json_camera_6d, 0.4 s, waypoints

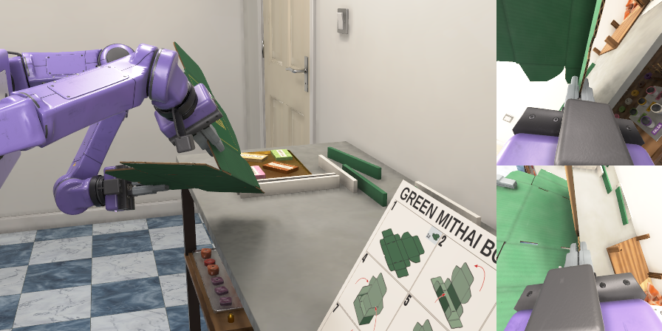R -61 -37 1090, 39 49 78, 85 -51 -10, 6. L -187 39 1329, 98 -11 -19, 9 98 -15, 7. Base. Camera 539, -3 -96 -27
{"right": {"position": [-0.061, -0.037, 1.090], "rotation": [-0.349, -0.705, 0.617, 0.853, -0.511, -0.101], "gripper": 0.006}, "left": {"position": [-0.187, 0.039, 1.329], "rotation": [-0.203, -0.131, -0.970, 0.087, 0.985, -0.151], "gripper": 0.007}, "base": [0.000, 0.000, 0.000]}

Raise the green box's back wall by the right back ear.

{"right": {"position": [-0.080, -0.022, 1.091], "rotation": [-0.621, -0.460, 0.635, 0.594, -0.805, -0.002], "gripper": 0.000}, "left": {"position": [-0.186, 0.038, 1.329], "rotation": [-0.198, -0.140, -0.970, 0.094, 0.982, -0.161], "gripper": 0.000}, "base": [0.000, 0.000, 0.000]}
